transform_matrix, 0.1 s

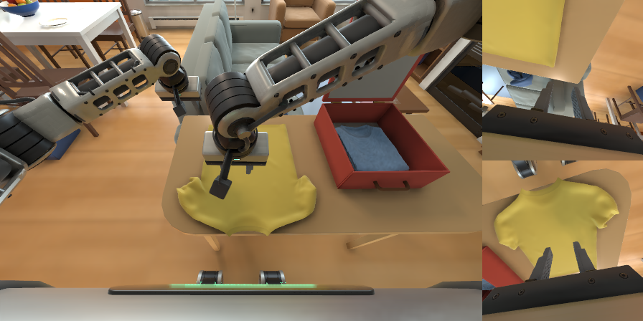R 333 9 174, 20 0 -98, 1 100 0, 41. L 585 167 155, 41 0 -91, 0 100 0, 36. Base. Head 0 54. Camera 113 0 514, 58 0 -81, 0 -100 0
right matrix: -0.979 0.015 0.203 0.333 0.015 1.000 0.000 0.009 -0.203 0.003 -0.979 0.174; gripper: 0.041
left matrix: -0.911 -0.003 0.412 0.585 -0.002 1.000 0.002 0.167 -0.412 0.001 -0.911 0.155; gripper: 0.036
base: 0.000 0.000 0.000
head: 0.001 0.950

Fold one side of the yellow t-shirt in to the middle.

right matrix: -0.974 -0.003 0.228 0.337 -0.002 1.000 0.003 0.043 -0.228 0.003 -0.974 0.156
left matrix: -0.901 -0.002 0.433 0.599 -0.002 1.000 0.001 0.159 -0.433 0.001 -0.901 0.139
